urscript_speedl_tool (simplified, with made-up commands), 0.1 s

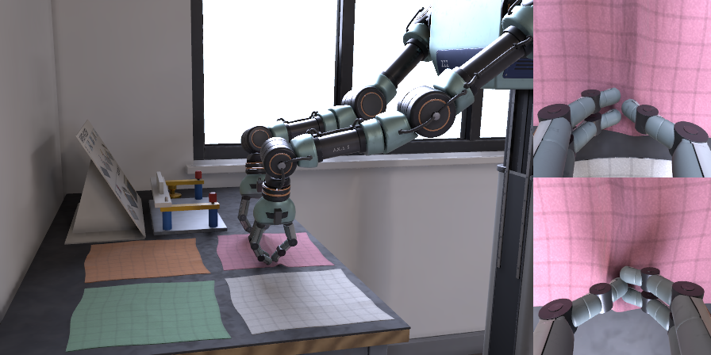R -18 411 1364, 3 98 -21, -98 -1 -17, 0, tips 0 -3 139, 12 6 143, -12 6 142. L 14 411 1175, -5 98 20, 98 1 17, 0, tips 0 8 142, 12 -10 144, -12 -8 143. Base. Camera 426, 0 19 98, 100 -1 0

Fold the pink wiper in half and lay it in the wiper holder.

right: speedl(in_tool([-0.003, -0.002, 0.007, 0.00, 0.00, 0.00]), a=5)
right: rq_move(227)
right: set_thumb([0.000, 0.011, -0.002])
right: set_index([0.000, 0.000, 0.000])
right: set_middle([0.000, 0.000, 0.000])
left: speedl(in_tool([0.001, 0.001, 0.007, 0.00, 0.00, 0.00]), a=5)
left: rq_move(228)
left: set_thumb([0.000, -0.011, -0.002])
left: set_index([0.000, 0.017, -0.001])
left: set_middle([0.000, 0.000, 0.000])
set_base([0.000, 0.000, 0.00])
